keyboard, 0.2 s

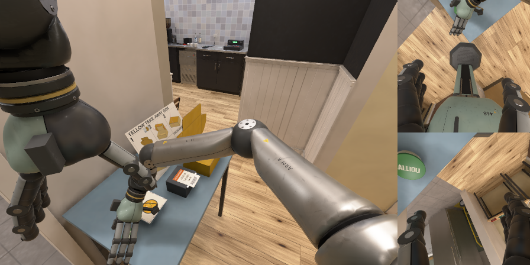R -260 590 260, -37 77 -52, 49 -31 -81, 126, tips 0 -75 145, 23 74 147, 0 74 147, -23 74 147. L -148 216 155, 0 100 0, 93 0 35, 126, tips 0 76 145, 23 -74 147, 0 -74 147, -23 -74 147. Base. Camera 733, 0 56 83, 100 0 0

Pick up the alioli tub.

R> d1 f5 w15 i8 q3 l3
